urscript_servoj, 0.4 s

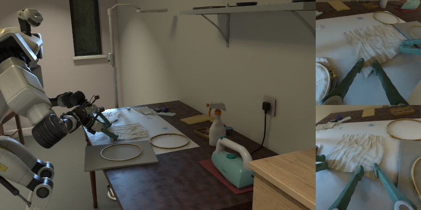R joints 62 46 -81 125 19 -59 -131, 523 -141 761, 71 29 -64, 37 -93 0, 30. L joints 31 19 -36 121 -12 -57 -157, 515 46 761, 63 -44 -64, -57 -82 0, 29. Torso joints 375. Camera 335 -1779 1379, 25 93 -27, 96 -27 -3
servoj([1.0746, 0.8006, -1.4126, 2.1786, 0.3383, -1.0289, -2.2829]) # right
rq_move(193) # right
servoj([0.5427, 0.3237, -0.6296, 2.1066, -0.2157, -0.9999, -2.7374]) # left
rq_move(196) # left
set_torso([0.375])

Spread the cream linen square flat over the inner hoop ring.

servoj([1.0713, 0.7609, -1.4284, 2.1627, 0.3913, -1.0502, -2.3369]) # right
rq_move(214) # right
servoj([0.5938, 0.3439, -0.7192, 2.0864, -0.1441, -1.0132, -2.7211]) # left
rq_move(216) # left
